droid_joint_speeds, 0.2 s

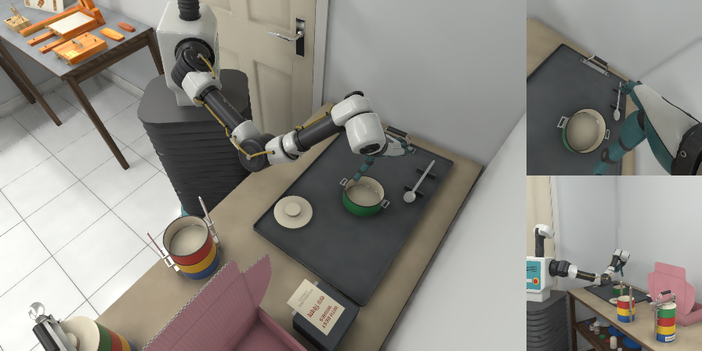R joints 58 45 79 65 -104 -35, 565 -463 952, 0 0 -100, 79 62 0, 96, tips 15 -33 110, 21 126 110, 4 127 112, -13 127 108, -30 122 87. Torso joints 230. Base. Camera 314 -1044 1649, -7 63 -77, 100 0 -9

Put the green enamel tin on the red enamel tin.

[-0.27, 0.05, -0.12, 0.33, 0.04, -0.65, 0.00, 0.000, 0.000, 0.000, 0.000, 0.000, 0.000, 0.000, 0.000, 0.000, 0.000, 0.000, 0.000, 0.000, 0.000, 0.000, 0.000, 0.000, 0.000, 0.00]
